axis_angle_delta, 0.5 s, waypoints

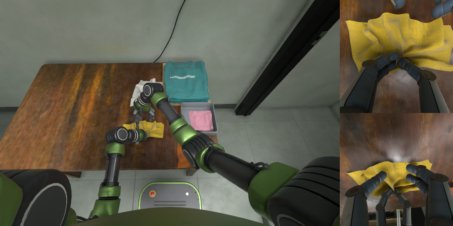R 524 141 59, -12 -3 -99, 0 -100 3, 39, tips 0 -29 145, 12 28 146, -12 27 146. L 428 164 26, 38 4 -92, 1 -100 -4, 0, tips 0 11 146, 12 -3 147, -12 -4 146. Base. Head 0 60. Camera 99 1 859, 50 0 -87, 0 -100 0

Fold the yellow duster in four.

right position: -1.1 1.3 -2.2; rotation: -0.05 -1.00 0.01 3.6; gripper: 4.0; thumb: 0.0 0.0 -0.1; index: 0.0 0.0 0.0; middle: 0.0 0.0 0.0
left position: 0.0 0.1 0.7; rotation: -0.03 -1.00 0.00 9.0; thumb: 0.0 -1.7 -0.8; index: 0.0 1.2 -0.6; middle: 0.0 1.1 -0.5
base: 0.0 0.0 0.0
head: 0.2 0.0
